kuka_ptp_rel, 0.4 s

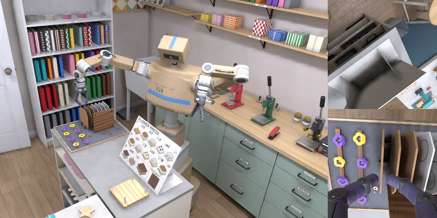R joints 121 42 -135 58 -82 31 -60, 440 -504 1058, 0 0 -100, -93 35 0, 10, tips 0 -14 146, 0 13 146. L joints 161 53 -123 133 -81 22 22, 350 353 1187, 41 7 -91, 69 63 36, 126, tips 0 101 127, 0 -102 128. Torso joints 549. Base. Camera 1697 911 2031, -76 -44 -48, -53 85 5

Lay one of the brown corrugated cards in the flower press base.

R: PTP_REL {A1 -3.53, A2 1.34, A3 1.50, A4 1.18, A5 3.11, A6 -2.16, A7 2.35}
R: GRIP(9.9)
